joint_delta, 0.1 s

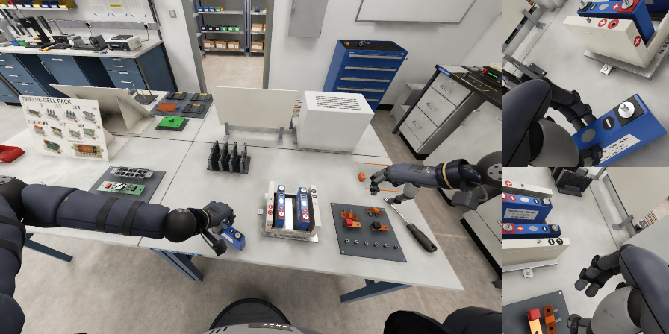R joints 110 104 -112 121 97 -55 -21, 391 -400 243, 0 0 -100, 82 57 0, 27, tips 15 26 124, 24 68 125, 6 68 125, -10 40 66, -21 39 60. L joints 78 43 -117 130 19 -54 77, 389 70 95, 2 -2 -100, -80 60 -2, 21, tips 15 -29 124, 24 -65 126, 6 -65 125, -10 -40 63, -21 -39 57. Torso joints 866. Base. Camera 130 -4 676, 67 -4 -74, -5 -100 0

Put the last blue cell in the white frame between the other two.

R500502499499502501496501t500499500r500500500l500500500 L560472507505575519455485t503474490i498515495m499512495r500500498l500500498 B500500500
